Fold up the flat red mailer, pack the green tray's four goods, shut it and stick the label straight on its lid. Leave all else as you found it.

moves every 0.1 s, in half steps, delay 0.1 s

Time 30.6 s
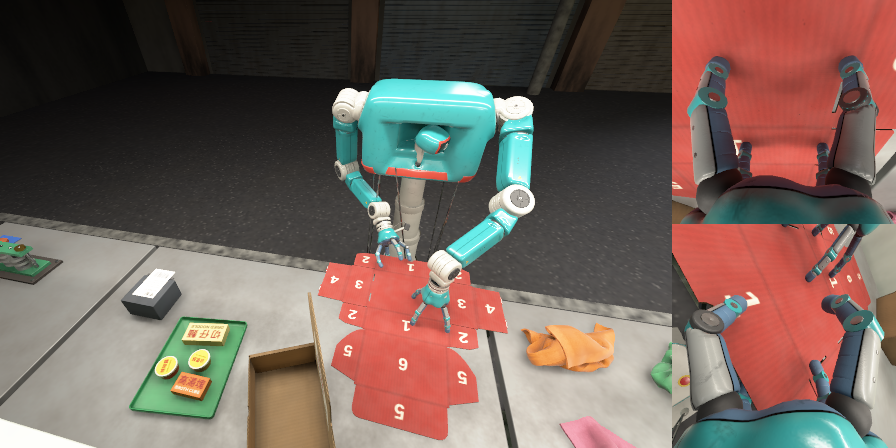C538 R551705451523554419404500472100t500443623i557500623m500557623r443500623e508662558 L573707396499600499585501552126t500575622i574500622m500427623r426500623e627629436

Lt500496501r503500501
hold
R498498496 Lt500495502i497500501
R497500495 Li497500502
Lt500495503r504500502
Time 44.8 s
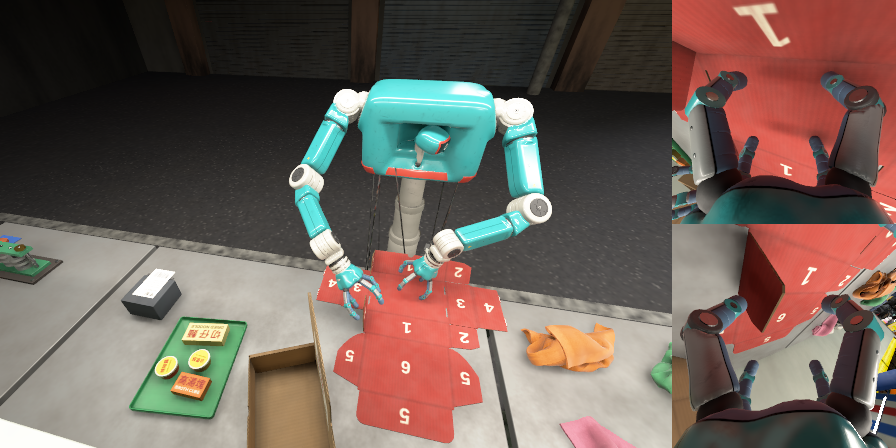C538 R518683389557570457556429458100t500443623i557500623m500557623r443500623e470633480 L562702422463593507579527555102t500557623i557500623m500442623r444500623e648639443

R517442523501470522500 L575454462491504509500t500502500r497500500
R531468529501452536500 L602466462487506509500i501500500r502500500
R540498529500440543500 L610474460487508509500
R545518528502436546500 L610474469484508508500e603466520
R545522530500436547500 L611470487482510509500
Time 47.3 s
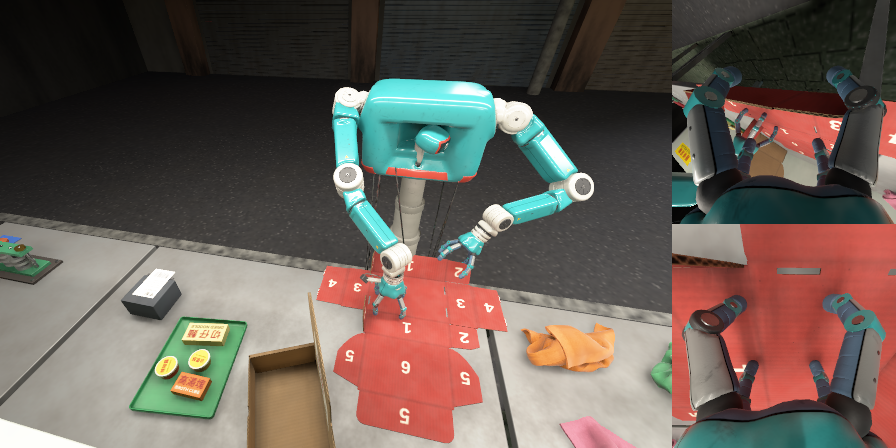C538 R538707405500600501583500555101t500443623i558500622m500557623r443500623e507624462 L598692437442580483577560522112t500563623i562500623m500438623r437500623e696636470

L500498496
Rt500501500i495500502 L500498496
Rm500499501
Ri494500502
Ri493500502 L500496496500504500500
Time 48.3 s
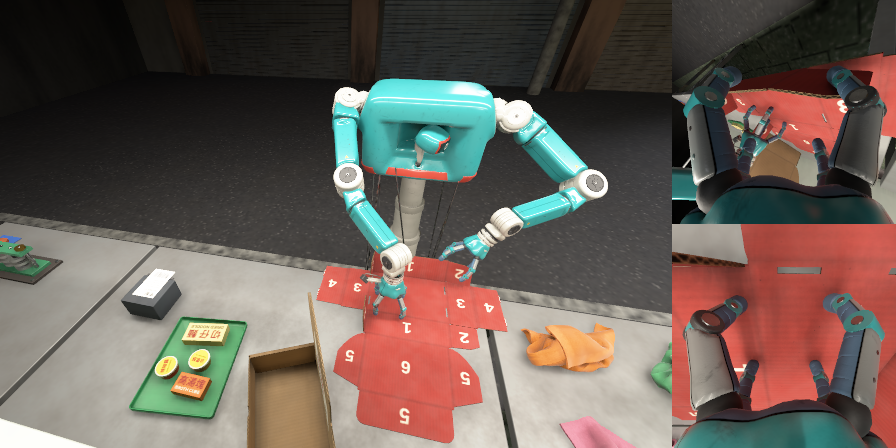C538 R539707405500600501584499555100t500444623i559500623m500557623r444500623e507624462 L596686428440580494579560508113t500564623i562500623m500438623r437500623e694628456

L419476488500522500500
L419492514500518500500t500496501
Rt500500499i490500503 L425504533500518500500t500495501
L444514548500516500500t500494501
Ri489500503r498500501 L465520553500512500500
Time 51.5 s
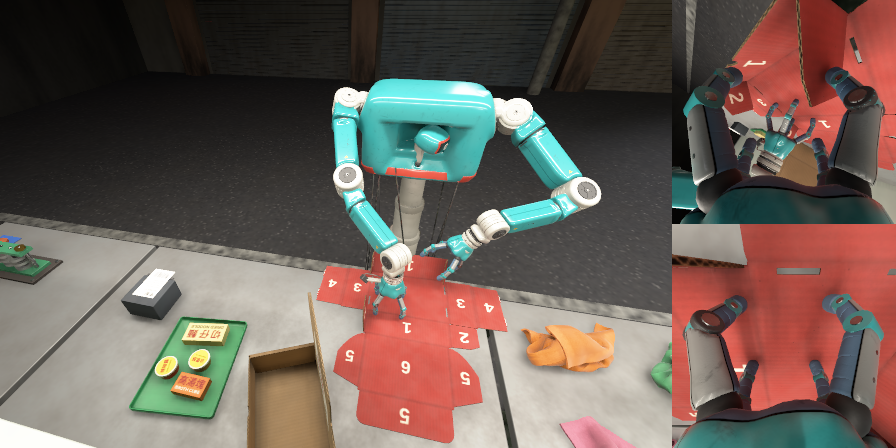C538 R538707405500600501584499555100t500443623i558500623m500557623r443500623e507624462 L583682425440580504580560496107t500560624i560500623m500440623r439500623e681628445

R499516503i481500501 L578488488500486500500t500498500r504500500
R500492504m500497500 L562470467501488502500i494500501m500506501r505500501
R503466505496506497500i481500501 L546456437499492503500t500488501i478500500m500522500r521500501
R509456509501522493500i497500501m500500499r501500500e456486494 L525478410498492505500t500499500i495500500m500504500r504500500
R516460517505542488500i511500500m500502500r502500500 L506512395500490509500i506500499m500494499r496500499
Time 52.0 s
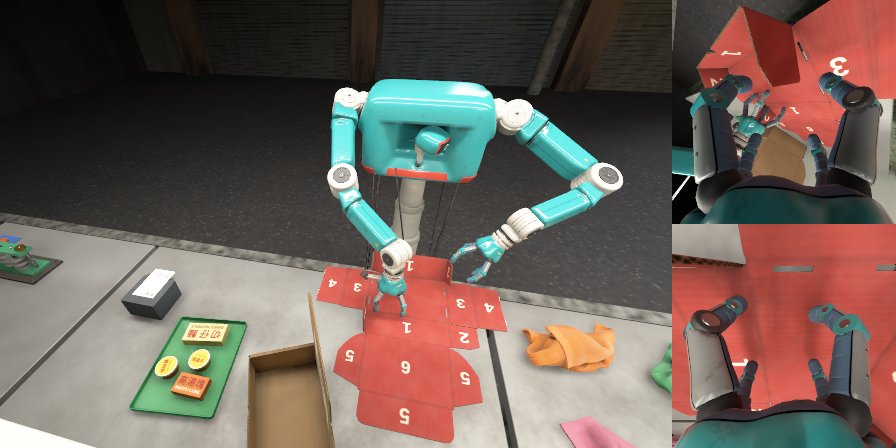C538 R539703406501600501586499552097t500443623i541500624m500554623r441500623e503624462 L600675414439579496579561504085t500552624i546500624m500454624r452500625e695619451

R522474525509554486500i515500499 L497528388498488510500
R523486526510560485500m500502500 L496532386498486510500
R523492526510560485500 L496532389498486510500i503500500
R521492527509560484500i503500499 L496532394498486508500m500498500
R524492528509560484500 L496540412498488505500
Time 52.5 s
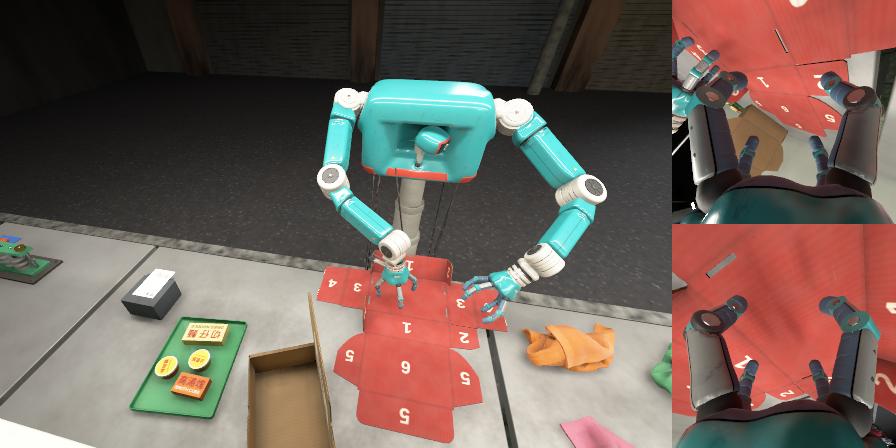C538 R545699412515599505599485502100t500444623i555500624m500557623r443500623e495625464 L599683383432573488572569513099t500556624i556500623m500444623r444500623e682625444

R524492528510562485500 L496550432500492504500
R524492528510560485500 L495554464499496503500
R524492528511560483500e475524525 L495550491
R524492528509560484500 L499530503
R524492528510560485500
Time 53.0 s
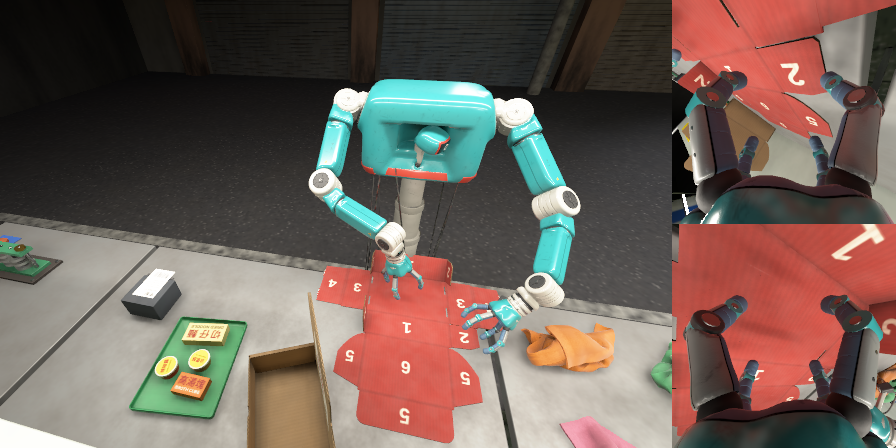C538 R552697419531595500580474447100t500444624i556500623m500557623r443500623e488632470 L598696371431571485569571516100t500556624i557500623m500443623r444500623e664632440

R521496527509556486500
R518504522505548488500 L501498502
R513520516496530493500
R507532512487512498500
R504534512479504502500
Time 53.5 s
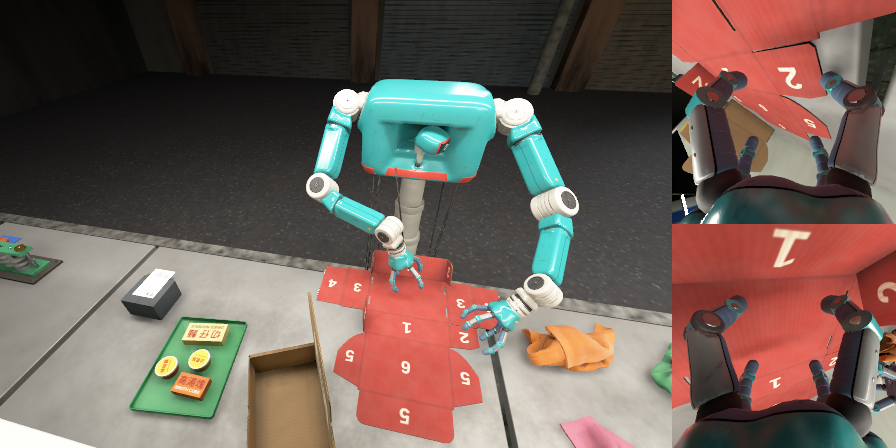C538 R557700424537592488550469419100t500444624i557500623m500557623r443500623e485640479 L598697371431571485569571516100t500556624i557500623m500443623r444500623e664633440

R502526508475502504500
R501516506484500504500
R499514503494500501500
R500514500497500499500
hold
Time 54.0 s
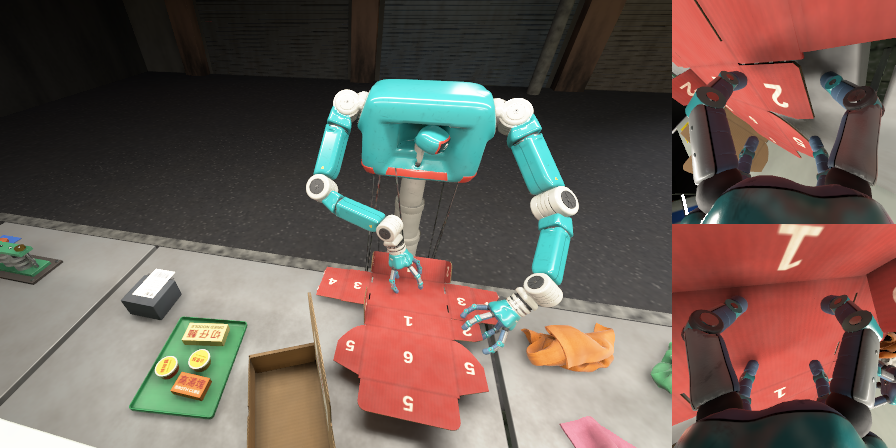C538 R557703426534591475550460423100t500444623i557500623m500557623r443500623e484644483 L598697371431571485569571516100t500556624i557500623m500443623r444500623e664633440

hold
Rt500499500
hold
hold
Rt500499501 L502496499
hold
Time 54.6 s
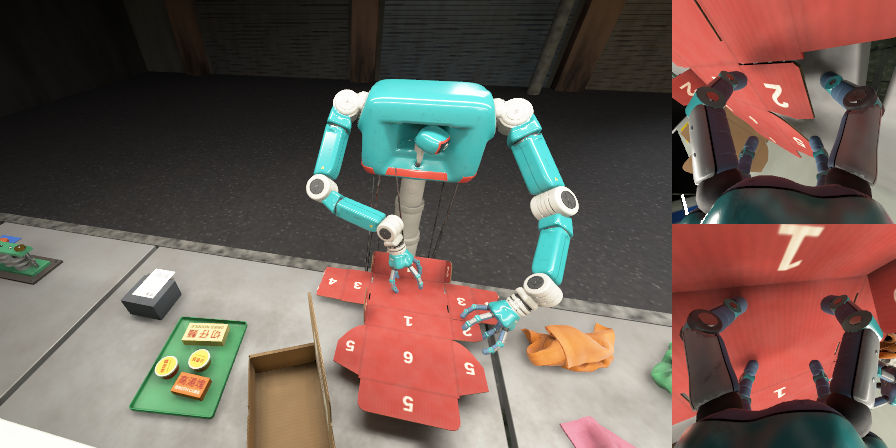C538 R557703426533591475550460423100t500444623i557500623m500557623r443500623e484644483 L598697371431571485569571516100t500556624i557500623m500443623r444500623e664633440

hold
hold
L480498501500498500500
Rr501500500 L462494504498498501500
L464480508489498501500
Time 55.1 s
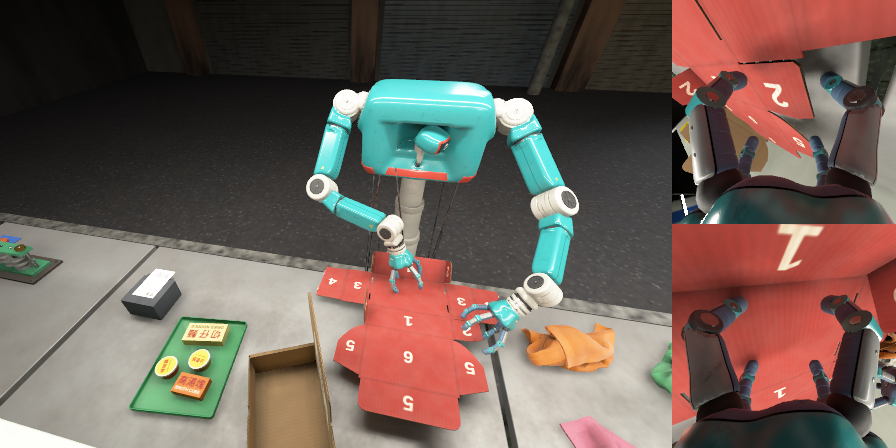C538 R557703426533591475550461423100t500443623i557500623m500557623r443500623e484644483 L597696371431571484569571516100t500556624i557500623m500443623r443500623e663633440

L477466512481500503500
L491458516476500506500e549494515
L491456516478500505500
R499512498503500496500 L470460507498500501500
R499514498507498496500t500499501 L449472498520500496500t500499499
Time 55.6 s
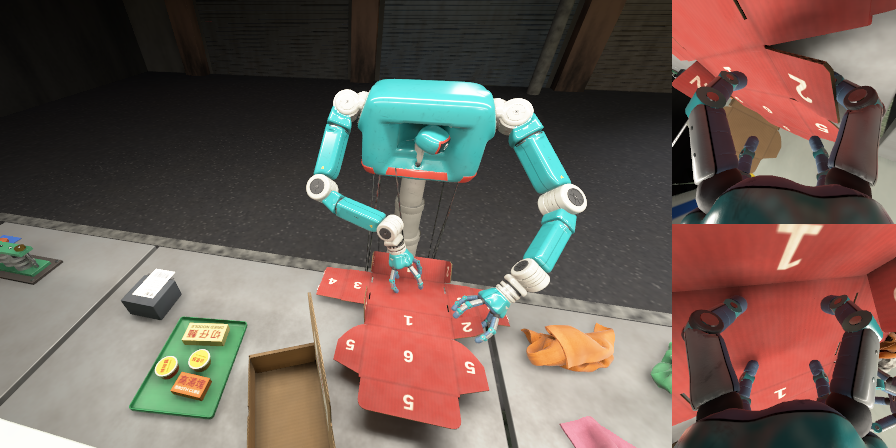C538 R557703425533591475550460423100t500443623i557500623m500557623r443500623e484644483 L590688375429565473567575504101t500557623i557500623m500443623r443500623e671632443

R498514496509498495500 L432484495524500494500
R500514496511500494500 L428498500520500496500
R500514496511500494500r501500501 L429508506
R500514496511498494500 L431518511504500500500
R501514497508498494500 L442526510t500497501
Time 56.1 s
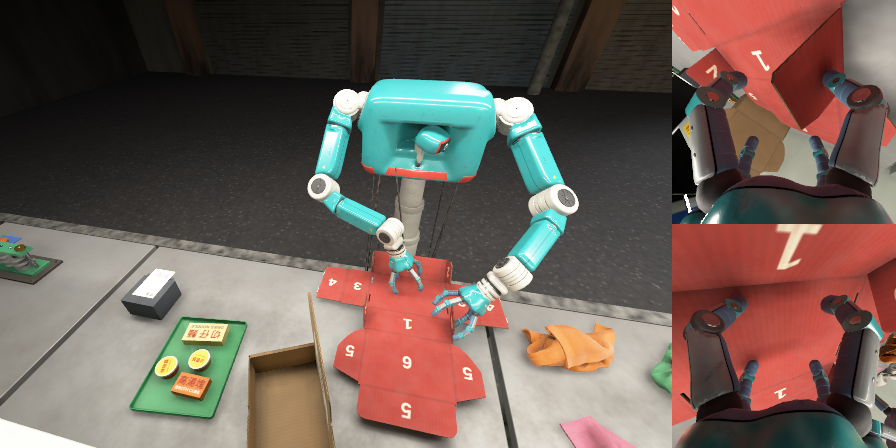C538 R557703425535592484550467420100t500443624i557500623m500557623r443500623e486642481 L573685375431570484569571516102t500558622i557500623m500443623r443500623e657629436

R501514497506498494500t500499500 L455534508
R501514497506498494500 L468538508
R501514497504500495500 L478536505
L489522501
L500502500
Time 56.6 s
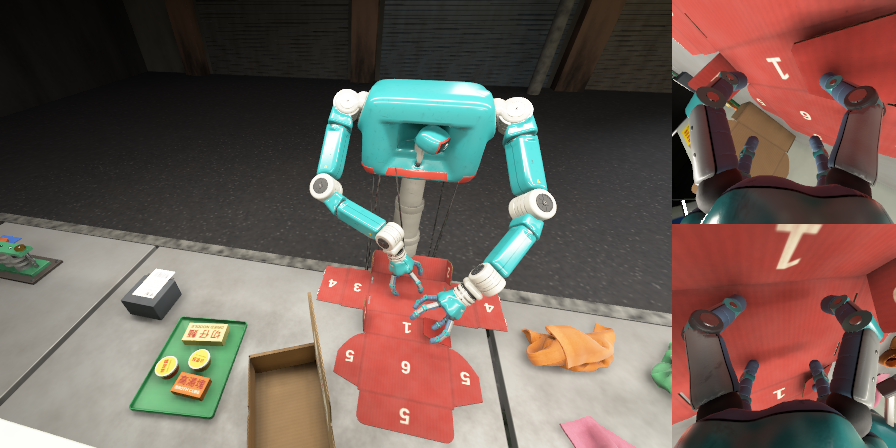C538 R557703424537593492549473417101t500442623i557500623m500557623r444500623e488641478 L562694377431571484569571516099t500555623i557500623m500443623r443500623e644633437

Rt500501501 L515474499
L535446493t500502500e558476485
L559440487t500502500
Rt500502501 L573456484t500502500
L577478484
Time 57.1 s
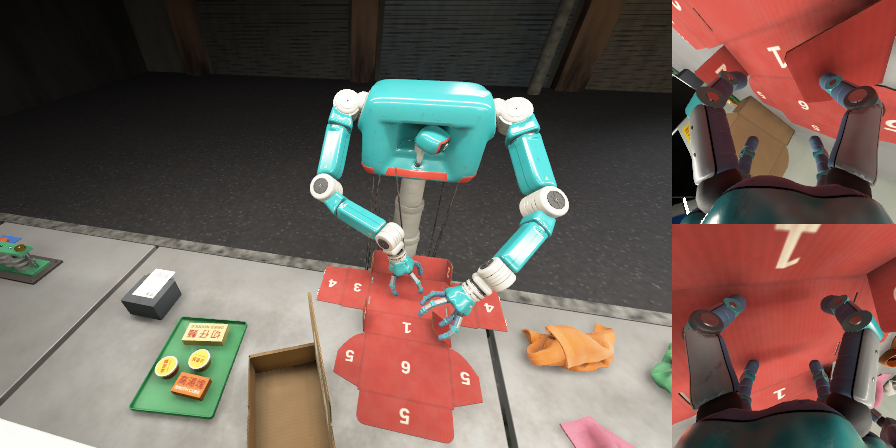C538 R557703424537593493549474417102t500442623i557500623m500557623r444500623e488641478 L569686376431571484569571516099t500556623i557500623m500443623r443500623e653629435

Rr499500500 L569492486
Rt500503500 L543498491
L513498495
hold
hold
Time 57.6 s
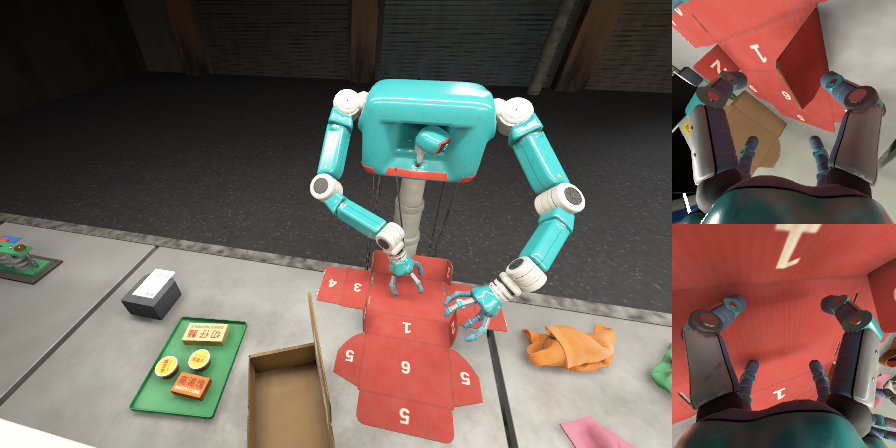C538 R557704424537593492549474417101t500442623i557500623m500557623r444500623e488641478 L583684373431570484569571516100t500557623i557500623m500443623r443500623e663628436

Rt500504501r499500500
R501510502 L500496500t500497500i498500500m500503500r502500500
R499490498499496498500 L502474499t500489500i489500500m500512500r510500500
R497466495497488499500 L506444499499502498500t500488500i488500500m500513500r512500500
R495460487491464505500t500501500 L505440502494514489500i488500500m500513500r512500500
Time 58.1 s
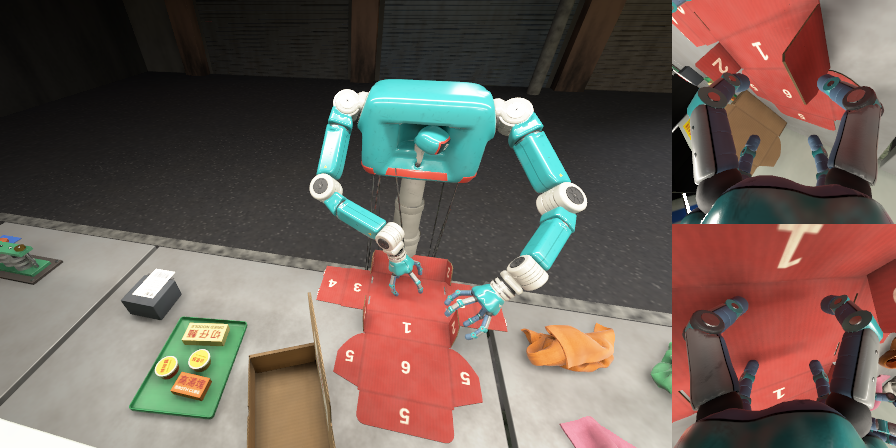C538 R557702423537593493551474418098t500445623i557500623m500557623r443500623e488641478 L583680373431571484569571516087t500550623i551500623m500449623r448500623e664627436

R490478485488436515500t500498500 L504454507489528479500t500495500i488500500m500512500r512500500
R487494484486418521500 L500480509484540470500t500497500i488500500m500512500r512500500
R486500482484412522500 L500498509482546466500t500496500i488500500m500512500r512500500
R486500482484412522500 L497508511481546465500t500490500i490500500m500506500r511500500
R487500484484410522500 L498508513480546463500t500488500i495500500m500505500r506500500e463468477
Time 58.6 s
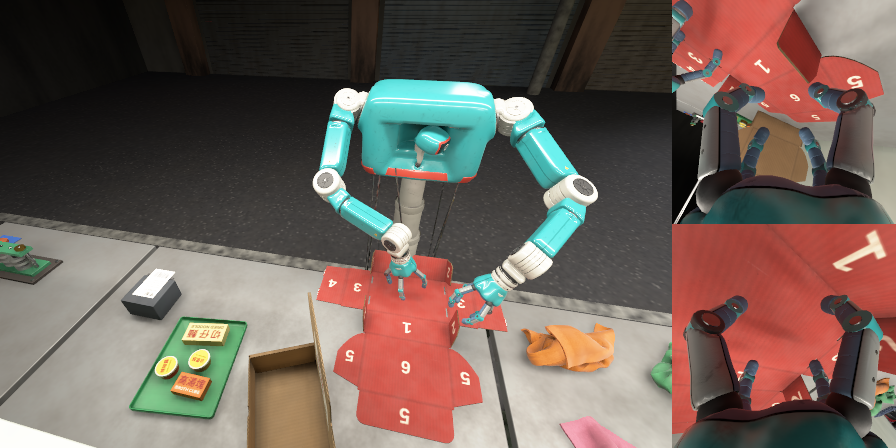C538 R554699419524597503593478471100t500444624i557500623m500557623r443500623e491631468 L584674375446584494584552484061t500542623i534500623m500467623r466500623e662618431

R489500483484410522500 L498508513481546465500t500491500m500501500r502500500e464466478
R489500483484414522500 L499508512481546465500t500493498i487500496m500513497r512500496e461474482
R489508488488426520500 L499510512481546465500t500498500i498500500m500501500r502500500
R491518491491442516500 L498508513481546465500t500492498i491500497m500509497r510500497
R495528496493466508500 L498508513481546465500t500499500i504500501m500497501r496500501
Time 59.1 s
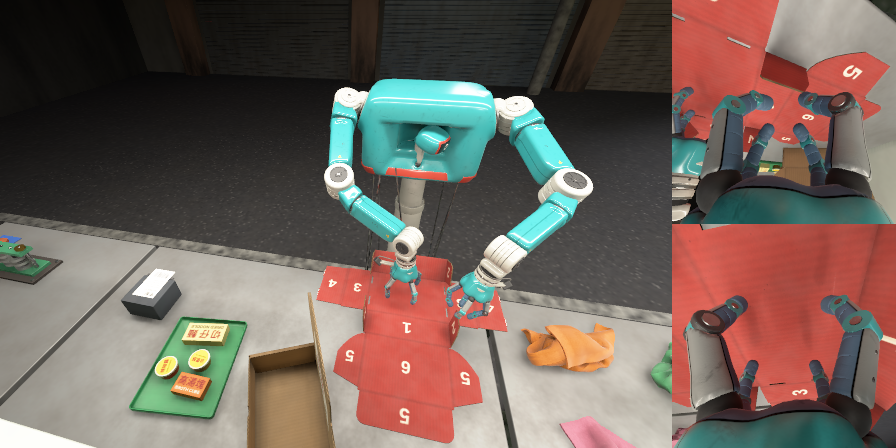C538 R550701415502600502589497546100t500444624i557500623m500557623r443500623e500623462 L584677377476597495579517441042t500529623i525500622m500474622r475500622e652610426

R499534498 L496510514484544465500i504500501r496500501
R499534503 L497520511487536471500t500503501
R501528502500500500500 L498528505489526479500
R501516502 L501522502494514489500
Ri499500501 L500508500498506496500
